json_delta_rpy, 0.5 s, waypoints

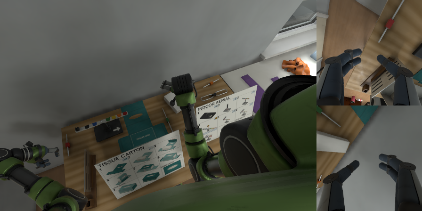R 519 -252 1069, 71 17 -69, 41 70 59, 45, tips 0 -32 146, 12 30 147, -12 30 147. L 437 458 891, 0 0 -100, 38 -92 0, 36, tips 0 27 145, 12 -26 146, -12 -26 146. Base. Camera 95 -23 1708, 47 -18 -87, -36 -93 0

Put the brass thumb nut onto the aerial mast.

{"right": {"position": {"x": -54.8, "y": -112.5, "z": 31.6}, "rotation": {"roll": 17.1, "pitch": -4.5, "yaw": -35.7}, "thumb": {"thumb_x": 0.0, "thumb_y": -0.1, "thumb_z": 0.0}, "index": {"index_x": 0.0, "index_y": 0.1, "index_z": -0.1}, "middle": {"middle_x": 0.0, "middle_y": 0.4, "middle_z": 0.1}}, "left": {"position": {"x": -0.1, "y": 0.1, "z": 0.0}, "thumb": {"thumb_x": 0.0, "thumb_y": -0.1, "thumb_z": -0.7}, "index": {"index_x": 0.0, "index_y": -0.1, "index_z": -0.1}, "middle": {"middle_x": 0.0, "middle_y": -0.1, "middle_z": -0.1}}, "base": {"forward": -0.1, "left": -0.2, "turn_left": 0.0}}
